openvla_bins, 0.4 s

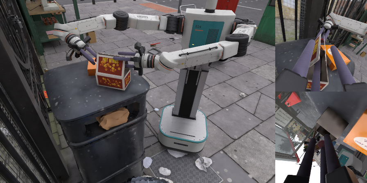R -232 -168 891, 74 66 -9, -40 55 73, 30. L -97 -164 836, -95 -13 27, 23 -90 37, 53. Camera 1623, 0 -80 -60

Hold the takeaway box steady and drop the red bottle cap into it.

131 131 127 128 129 127 55 128 128 128 128 128 128 114
